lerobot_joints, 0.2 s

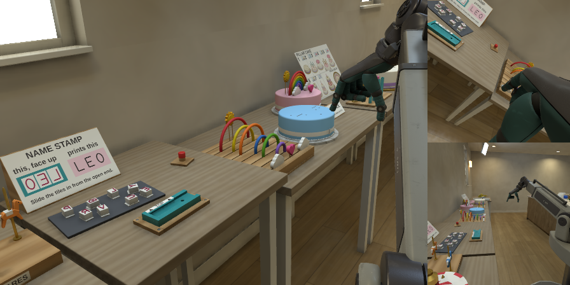R joints 65 117 88 33 -97 -54, 378 -443 1105, 0 0 -100, 100 0 0, 65, tips 15 -10 122, 16 103 119, 6 37 87, -9 32 80, -19 33 72. Torso joints 548. Base. Camera -10 364 1358, 69 -64 -34, -70 -71 -6
{"j1.pos": 64.5, "j2.pos": 116.8, "j3.pos": 88.5, "j4.pos": 33.3, "j5.pos": -97.4, "j6.pos": -54.3, "grip.pos": 70, "thumb_x.pos": 14.9, "thumb_y.pos": -10.0, "thumb_z.pos": 122.0, "index_x.pos": 15.7, "index_y.pos": 103.2, "index_z.pos": 118.6, "middle_x.pos": 6.4, "middle_y.pos": 36.6, "middle_z.pos": 87.3, "ring_x.pos": -8.8, "ring_y.pos": 31.8, "ring_z.pos": 79.7, "little_x.pos": -19.0, "little_y.pos": 32.5, "little_z.pos": 72.4, "t1.pos": 548.4, "forward.pos": 0.0, "left.pos": 0.0, "turn_left.pos": 0.0}

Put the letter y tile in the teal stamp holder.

{"j1.pos": 64.3, "j2.pos": 116.8, "j3.pos": 89.1, "j4.pos": 33.1, "j5.pos": -97.3, "j6.pos": -54.2, "grip.pos": 70, "thumb_x.pos": 14.8, "thumb_y.pos": -9.7, "thumb_z.pos": 122.0, "index_x.pos": 15.9, "index_y.pos": 103.4, "index_z.pos": 119.0, "middle_x.pos": 6.5, "middle_y.pos": 36.5, "middle_z.pos": 86.8, "ring_x.pos": -8.8, "ring_y.pos": 31.8, "ring_z.pos": 77.7, "little_x.pos": -18.0, "little_y.pos": 32.5, "little_z.pos": 70.4, "t1.pos": 548.3, "forward.pos": 10.3, "left.pos": 0.0, "turn_left.pos": 0.0}
